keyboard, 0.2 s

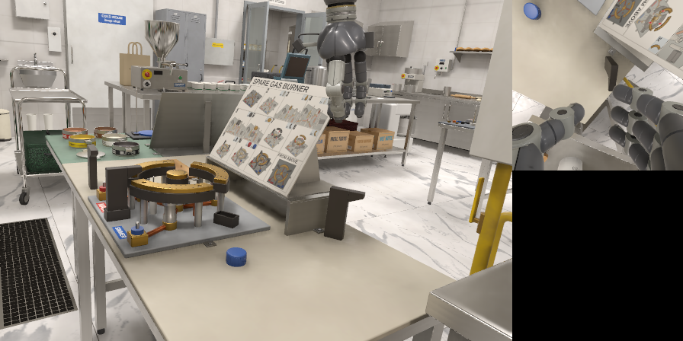R 192 84 853, 15 99 1, 41 -8 91, 33, tips 0 -29 176, 30 27 178, 0 27 178, -30 27 178. Base. Camera 405, 2 27 96, 100 -8 0

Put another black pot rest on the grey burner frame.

> d19 r3 w21
